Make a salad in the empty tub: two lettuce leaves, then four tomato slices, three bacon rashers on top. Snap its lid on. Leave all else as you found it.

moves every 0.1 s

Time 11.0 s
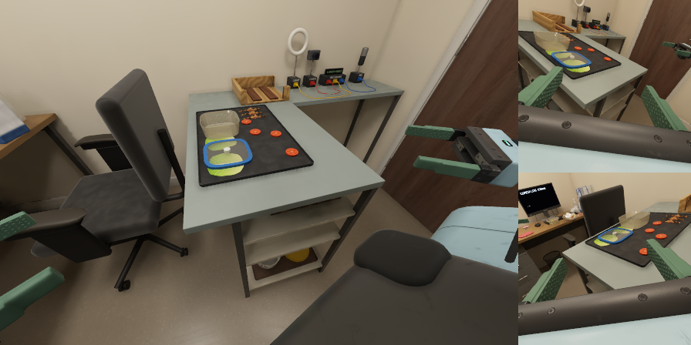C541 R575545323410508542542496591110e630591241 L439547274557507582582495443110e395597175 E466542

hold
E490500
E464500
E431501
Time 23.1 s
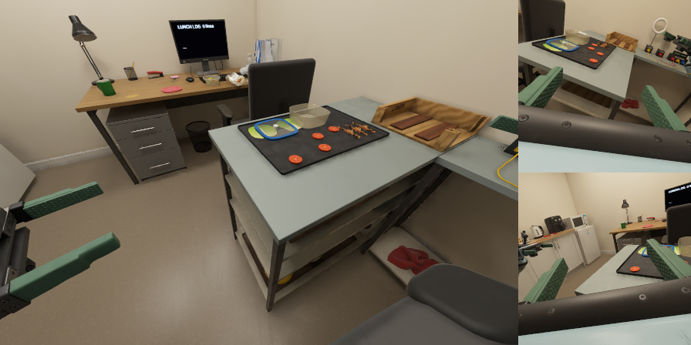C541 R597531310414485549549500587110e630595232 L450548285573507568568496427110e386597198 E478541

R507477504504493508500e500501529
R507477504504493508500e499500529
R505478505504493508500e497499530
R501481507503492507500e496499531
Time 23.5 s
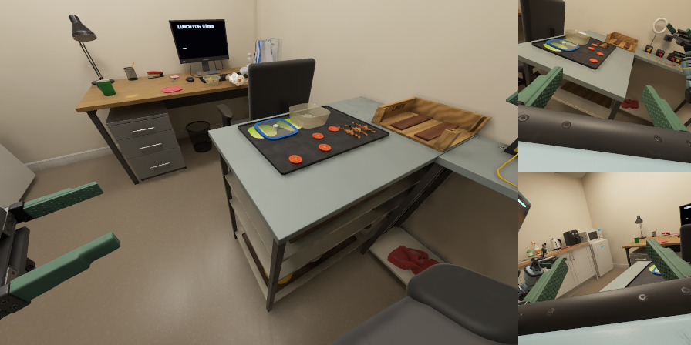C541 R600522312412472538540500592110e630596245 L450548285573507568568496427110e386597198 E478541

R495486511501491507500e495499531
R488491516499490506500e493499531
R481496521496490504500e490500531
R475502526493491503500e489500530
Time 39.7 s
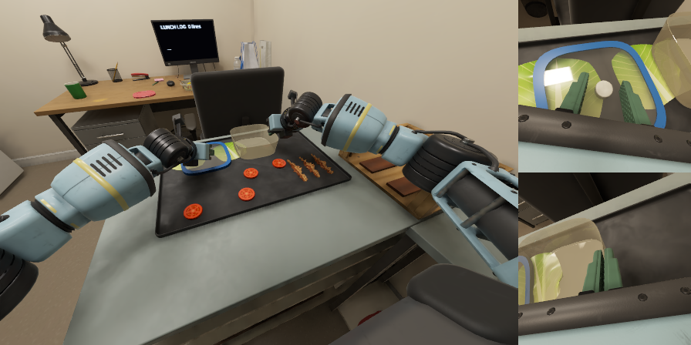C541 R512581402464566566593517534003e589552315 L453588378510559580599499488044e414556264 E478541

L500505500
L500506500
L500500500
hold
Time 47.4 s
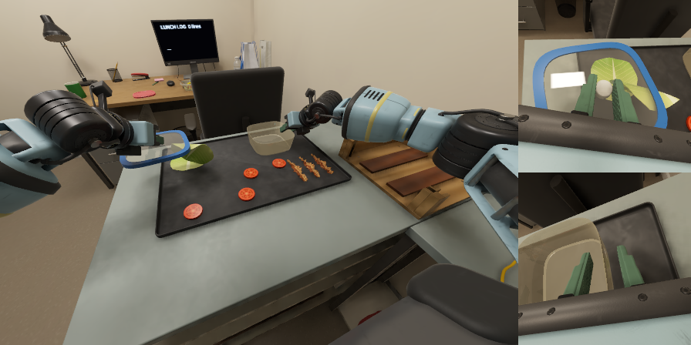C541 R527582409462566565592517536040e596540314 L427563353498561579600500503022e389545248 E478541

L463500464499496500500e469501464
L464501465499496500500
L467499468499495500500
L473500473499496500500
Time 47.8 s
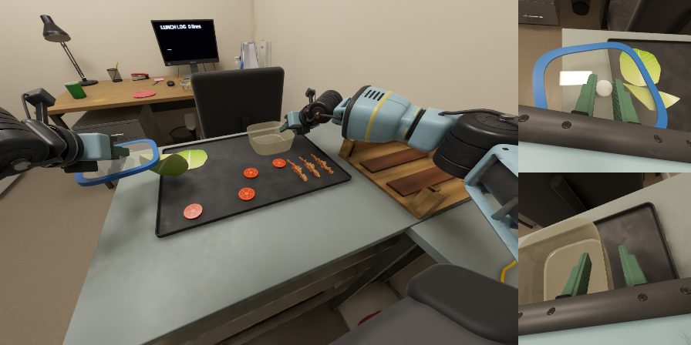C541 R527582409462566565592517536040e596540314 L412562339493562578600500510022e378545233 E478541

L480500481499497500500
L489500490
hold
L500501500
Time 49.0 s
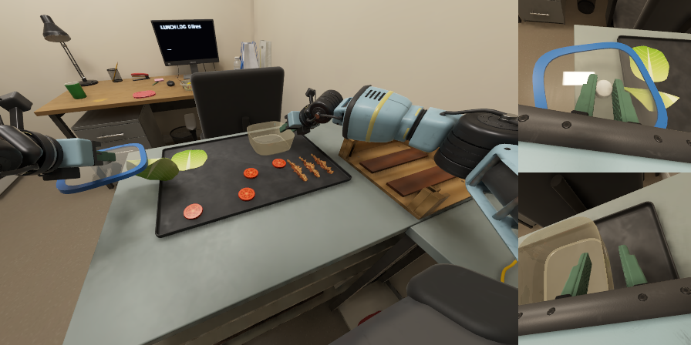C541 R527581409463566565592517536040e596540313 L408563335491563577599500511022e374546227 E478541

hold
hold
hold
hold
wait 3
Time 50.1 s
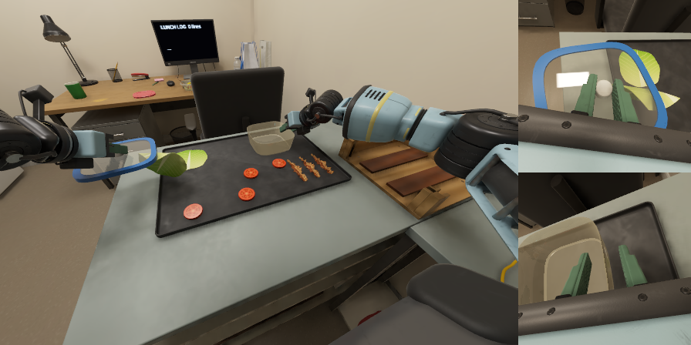C541 R527581409463566565592517536040e596540313 L413562344499562578600500501022e379545235 E478541

L530498541501514500500e524497532
L532500539501514500500
L536501537502514500500
R500498499500500500510 L539503533502514500500
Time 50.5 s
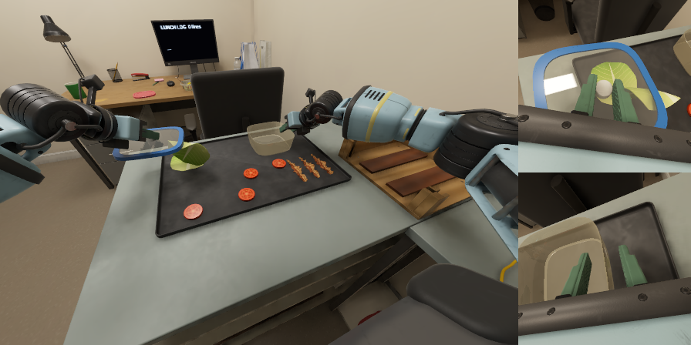C541 R527582409463566565592517536040e596540314 L427562361516561577598500480022e390545249 E478541

R498486497501496499500 L540505528501513500500
R493472493502492499500 L540506522501513500500
R483466482502490499500 L534505515501512499500
R473468471502488498500 L525505508501510499500
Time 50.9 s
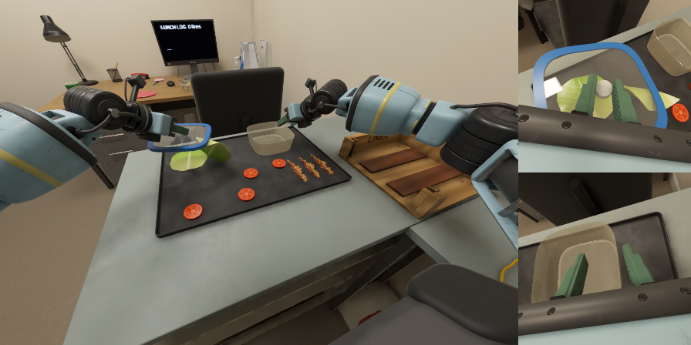C541 R523572405457565562588515544050e598537313 L444564371531560574592500461022e403546259 E478541

R467476463502487498500 L512508497501506500500
R464486459502487498500 L501512487
R462494458503487498500e501494499 L496516479
R461498457503487498500e498493500 L495519475
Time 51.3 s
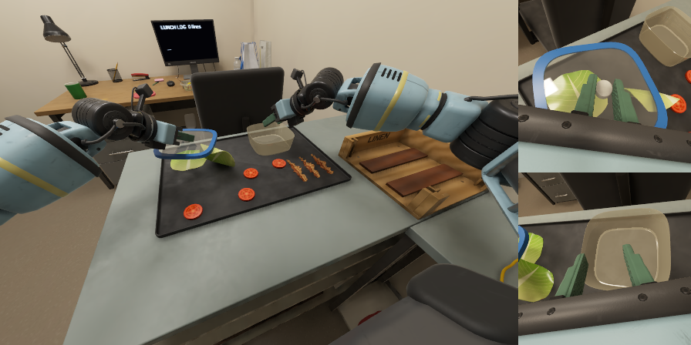C541 R508565387448564556578510561050e599533312 L447568367535559573590500457022e400550256 E478541

R462502457502487498500 L494522474
R462504457502487498500 L495522475
R463510458502487498500 L495524476
R463512459502487499500e488502505 L495521478
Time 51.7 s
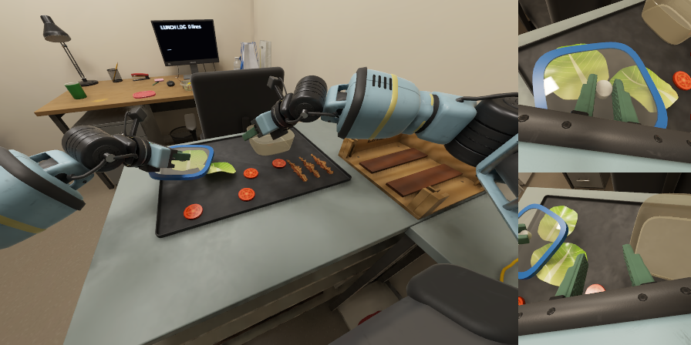C541 R492567369440564548565505576050e596533313 L444578356535559572590500457022e391556248 E478541

R465516460502487499500e487501505 L496518482
R469518464502487498500 L498513487500501500500
R476518472502488498500 L499507494
R483516480502491499500 L500503498
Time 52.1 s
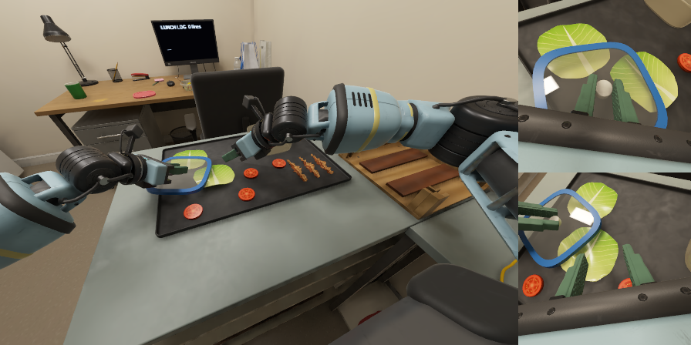C541 R479574353434565538550501587050e590535315 L443584350536559572590500456022e387560243 E478541

R491509489501495500500
R497504496500498500500
hold
hold
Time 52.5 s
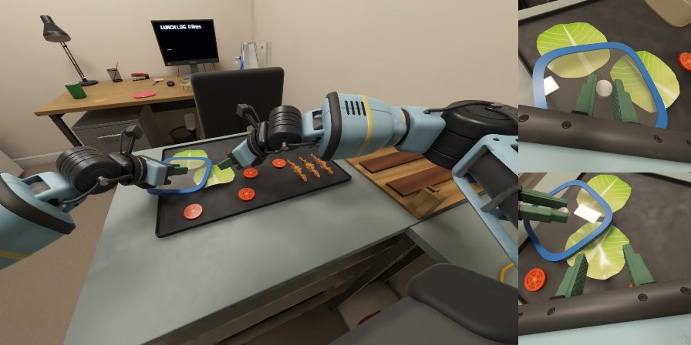C541 R476577350432564535546500589050e589536316 L443584350536559572590500456022e387560243 E478541

hold
hold
R500499501
hold
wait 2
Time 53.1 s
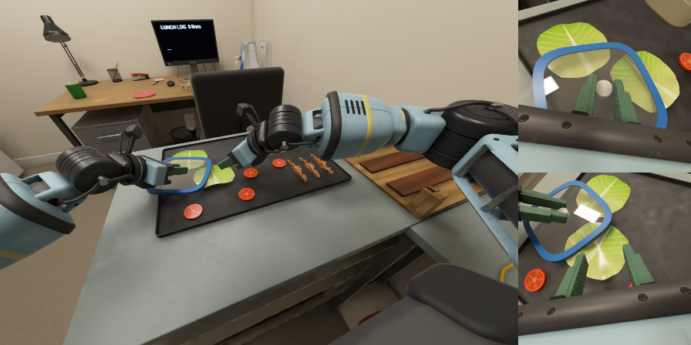C541 R476576351432564535546500589050e589536316 L443584350536559572590500456022e387560243 E478541

R495507501
R490515501
R488520501
R489520502
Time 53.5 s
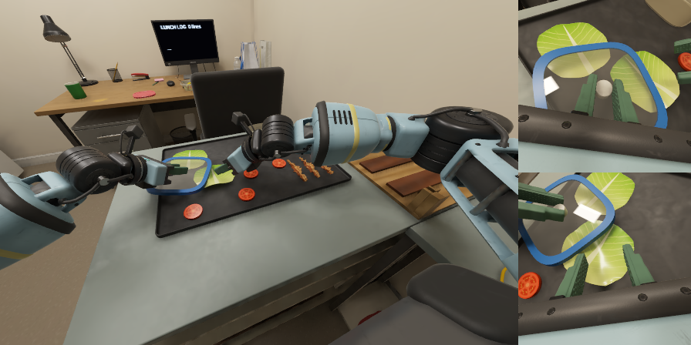C541 R472583351432564535546500589050e586539317 L443584350536559572590500456022e387560243 E478541

R492517501
R496513500e495503501
R498507500501499500500e496500501
Le499497500
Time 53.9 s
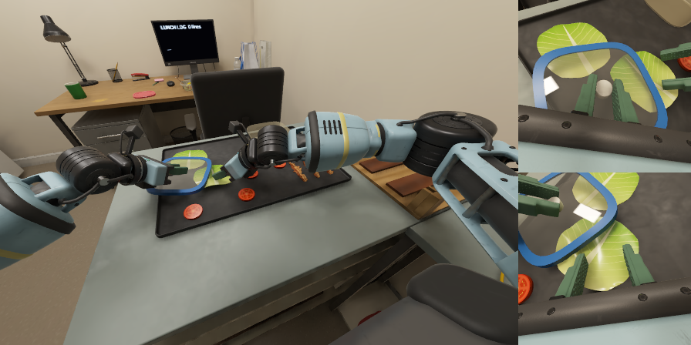C541 R470587351432564535545500589050e583541318 L443584350536559572590500456022e387559243 E478541

hold
hold
hold
R501501500
R501503501499501499500
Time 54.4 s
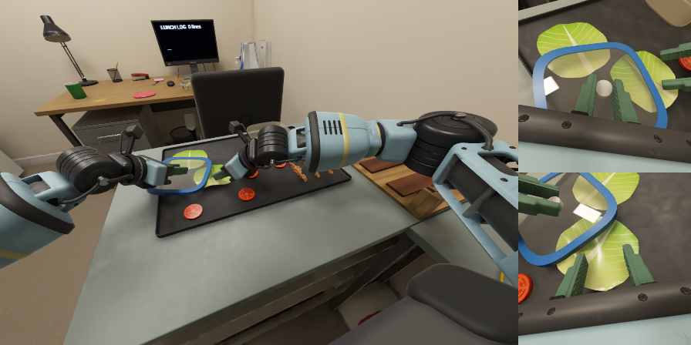C541 R470587351432564535545499589050e583541318 L443584350536559572590500456022e387559243 E478541

R500505501
R500506500
R500506499
R500505500
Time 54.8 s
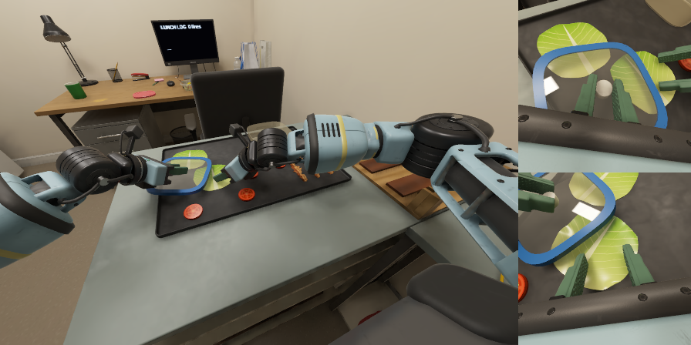C541 R471590351432565535546500589050e583542318 L443584350536559572590500456022e387559243 E478541

R500505500
R500500500
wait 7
R500501500
hold
hold
R500502500
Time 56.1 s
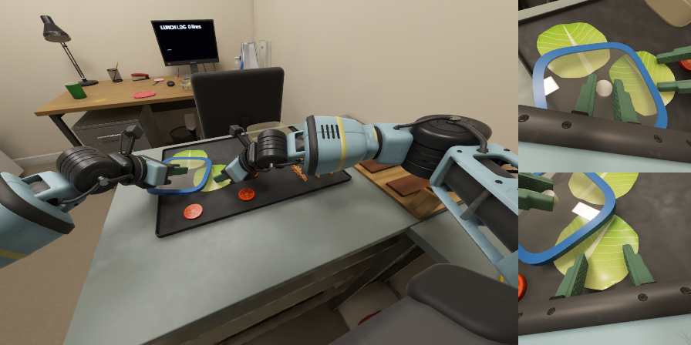C541 R471590351432565535546500589050e582543318 L443584350536559572590500456022e387559243 E478541

R500503500500500500490
R500503500500500500490
R500503500500500500490
R500503500500500500490
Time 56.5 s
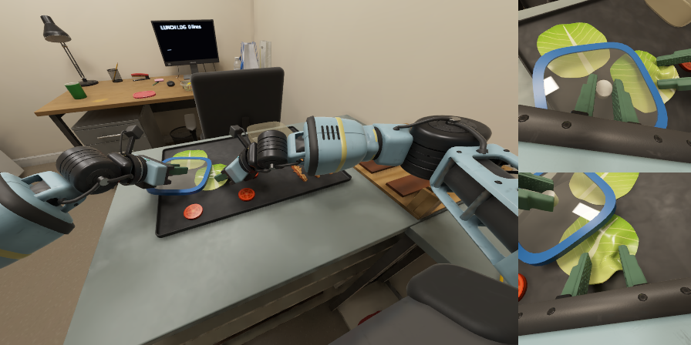C541 R470590351432564535546500589032e583543318 L443584350536559572590500456022e387559243 E478541

R501503501500500499490
R501503501500500499490
R500504500500500499490
R500504500499500500490
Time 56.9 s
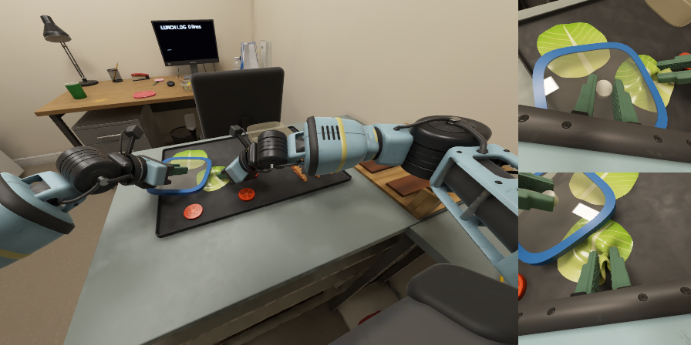C541 R470590352432564535546499589014e583543318 L443584350536559572590500456022e387559243 E478541

R500504500499500500493
hold
R500504499500500499497
hold
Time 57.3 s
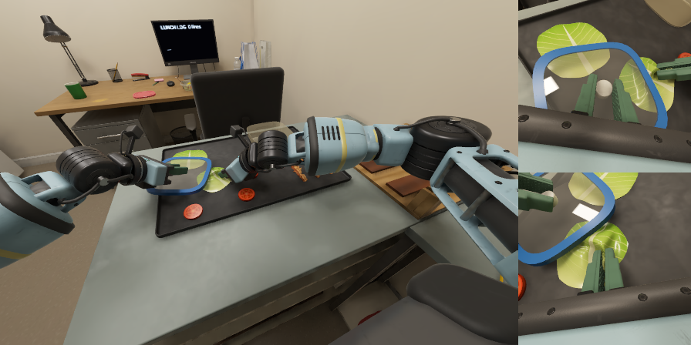C541 R471590352432564536546499589004e583544318 L443584350536559572590500456022e387559243 E478541

hold
hold
L496487498500496500500
R500504499499500499508 L490472496500492500500
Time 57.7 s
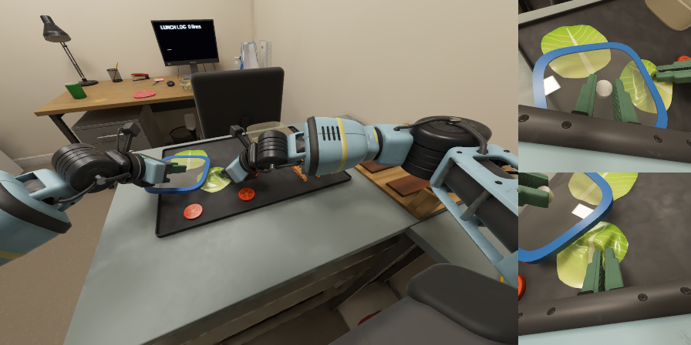C541 R471590352432564536546499589004e583544318 L442580349533559574591500460022e386558242 E478541

L482461492500489500500
L474461488500488500500
L463469483500487500500
L456481480500487500500e481488475
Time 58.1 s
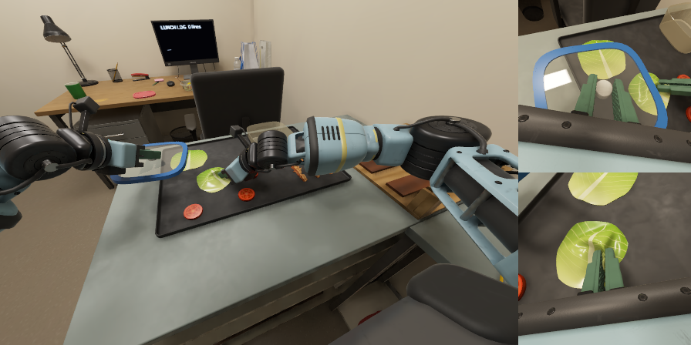C541 R471590352432564536546499589004e583543318 L429566343519559578597500477022e381551237 E478541

L454490479500488500500e480492470
L456494479500488500500
L463497483499488500500
L473499488499490500500
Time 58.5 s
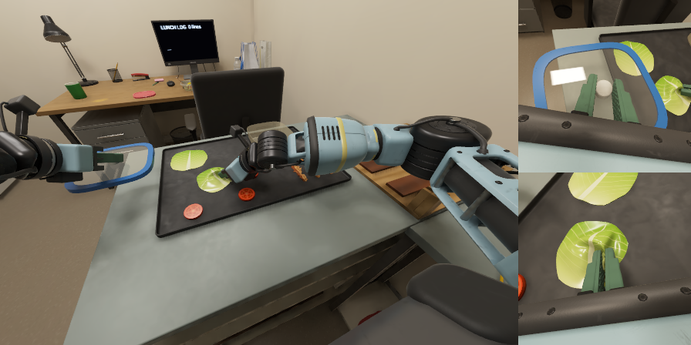C541 R471590352432564536546499589004e583543318 L411563335504560580600500495022e374549226 E478541

L486501494
L495501498500498500500
hold
hold
L501500501
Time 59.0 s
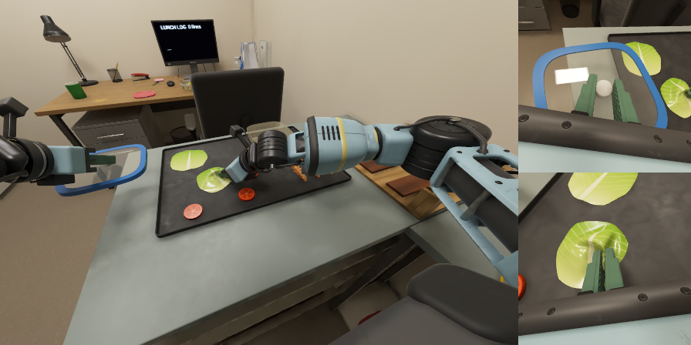C541 R471590352432564536546499589004e583543318 L409563334502560580600500498022e373549223 E478541

hold
R500495500499501499500
R500480501499504499500
R502462504500507500500
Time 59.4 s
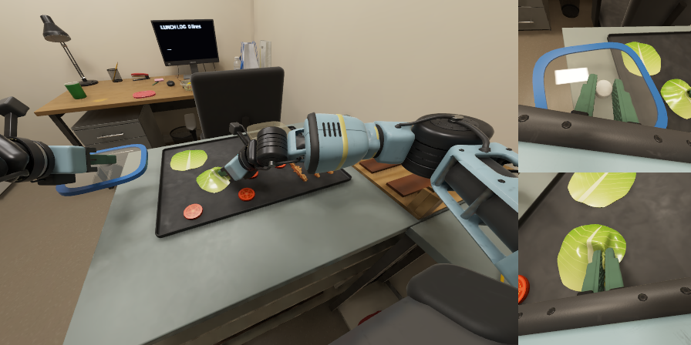C541 R471586352434565537548500588004e583542318 L409563334502560580600500498022e373549224 E478541

R507452507499509499500e502472498
R513451514499510499500
R520457521499510499500
R528469529499510499500
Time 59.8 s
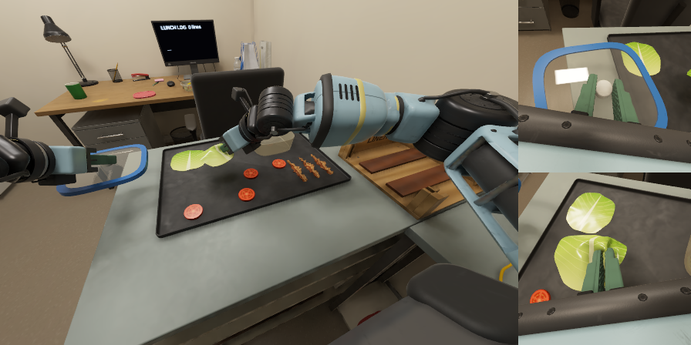C541 R476567358440566545560500580004e585532317 L409564334502560580600500498022e373549224 E478541

R534480534500510500500
R537490538500510500500e517495495
R538496538500510499500
R538499539499510499500
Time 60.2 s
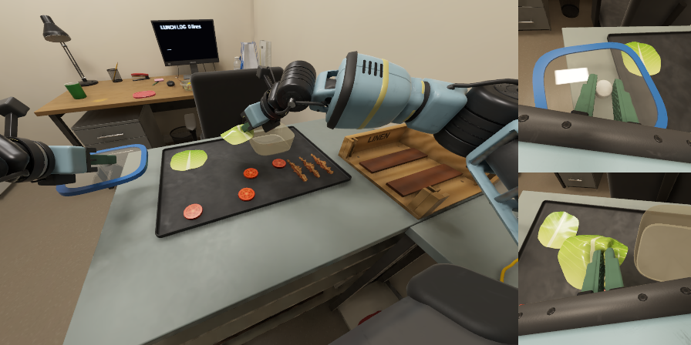C541 R492561373448567553572500570004e591529314 L409563334502560580600500498022e373549224 E478541

R539501539499510499500
R538501538500510499500
R536500536500510499500e504500499
R531500531500509499500e502498499
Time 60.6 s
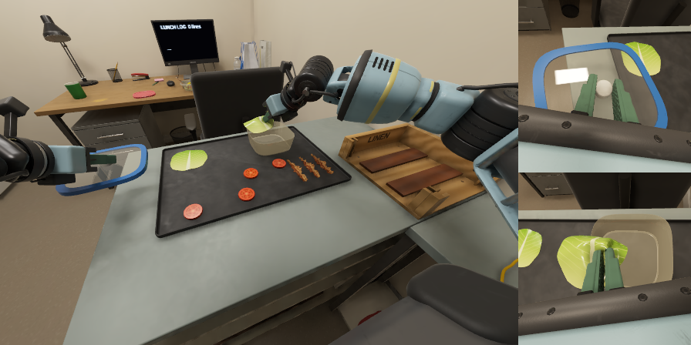C541 R506561388456568559580500560004e594530313 L409563334502560580600500498022e373549224 E478541

R525499524500508500500
R516500516500506500500
R507501507
R501500501
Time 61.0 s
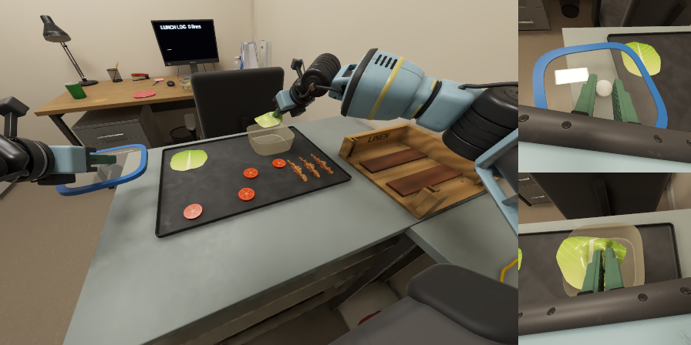C541 R516561397463569562586500551004e595530313 L409563334502560580600500498022e373549224 E478541

hold
hold
hold
hold
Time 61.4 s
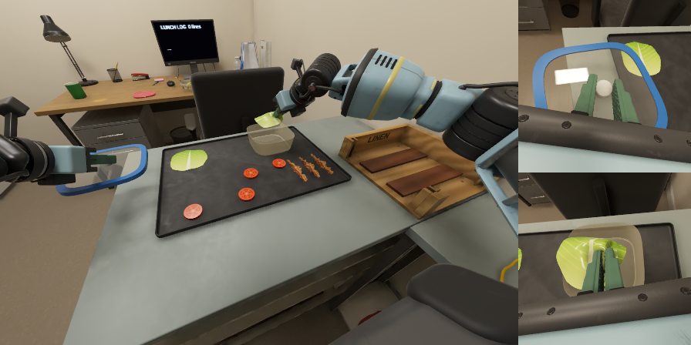C541 R516561397463569563586500551004e595530313 L409563334502560580600500498022e373549224 E478541

hold
hold
R500520501
R499539501500501500500
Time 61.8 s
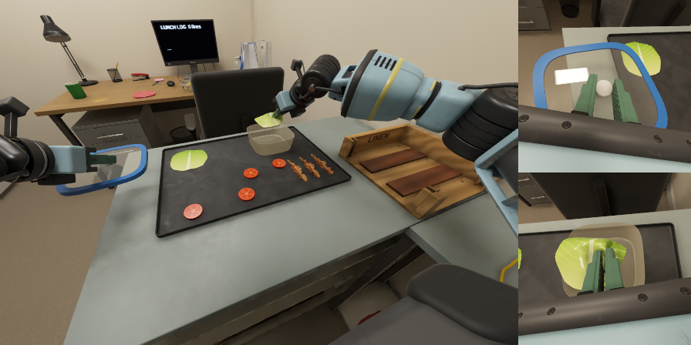C541 R515564397463569562586500551004e595532314 L409563334502560580600500498022e373549224 E478541

R500547502
R500543502
R500533501e499511501
R500521500
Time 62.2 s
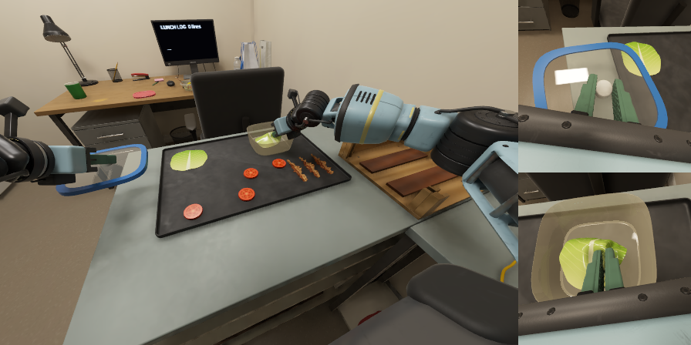C541 R515582398463569563586500551004e595539314 L409563334502560580600500498022e373549224 E478541

R500510500
R500505500500500500538
hold
hold
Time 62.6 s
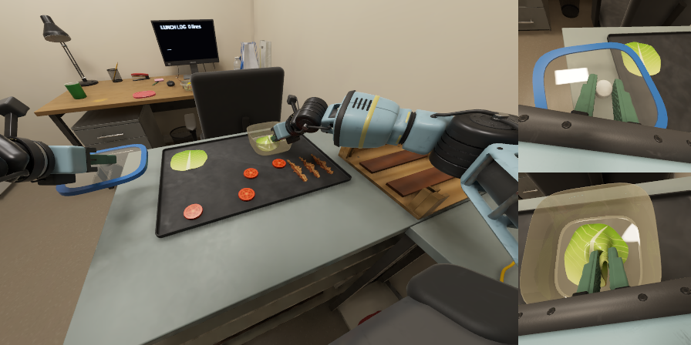C541 R515585398463568563586500551019e594540314 L409563334502560580600500498022e373549224 E478541

hold
hold
hold
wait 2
R496488498
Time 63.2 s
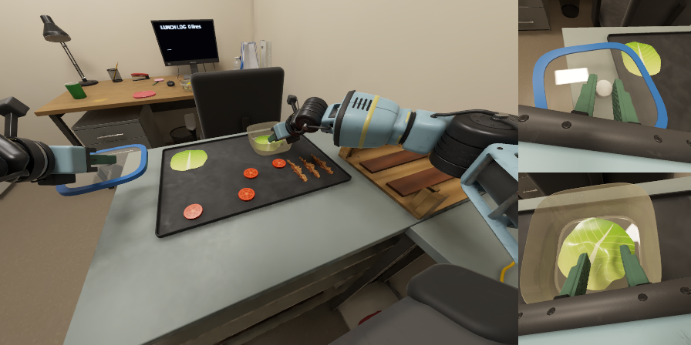C541 R515585398463568563586500551042e594540314 L409563334502560580600500498022e373549224 E478541

R490476496501499501508
R478471492502498501500
R467475489502498501500
R459481486e477489506
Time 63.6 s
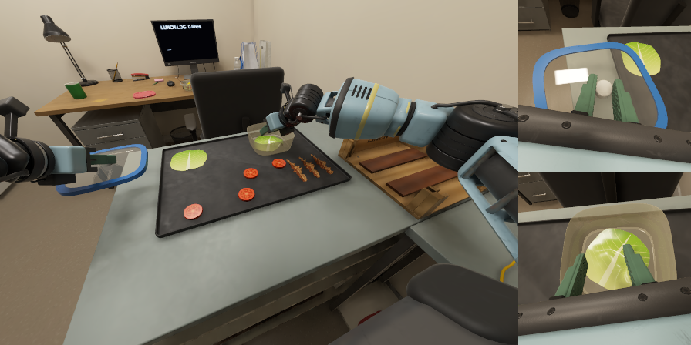C541 R508575396461567563585500552050e591536315 L409563334502560580600500498022e373549224 E478541

R455488485501499501500e472491507
R453494484502498501500e471494506
R453499484502498501500
R453500484502498501500
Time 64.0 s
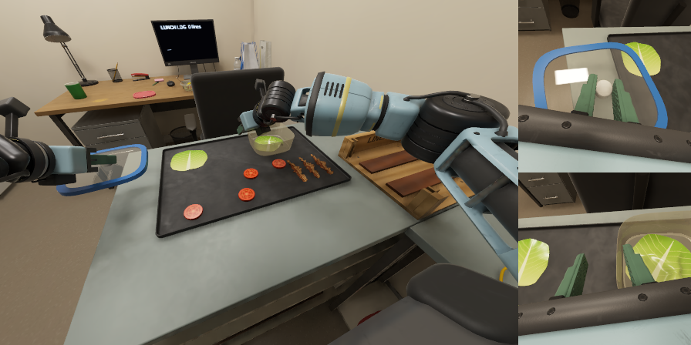C541 R489571389459565564584500554050e578534318 L409564334502560580600500498022e373549224 E478541

R453502483501498501500
R453502484501498501500
R453503484502499501500e464501500
R454504484502499501500e464501498
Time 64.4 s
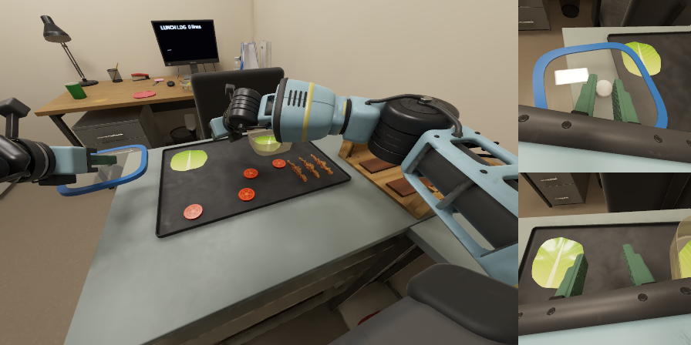C541 R466572381456563564582500557050e562535319 L409564334502560580600500498022e373549224 E478541

R454504484502498501500e462504497
R455505484502498501500e462505495
R459506485501498502500e466505494
R467505488502498502500
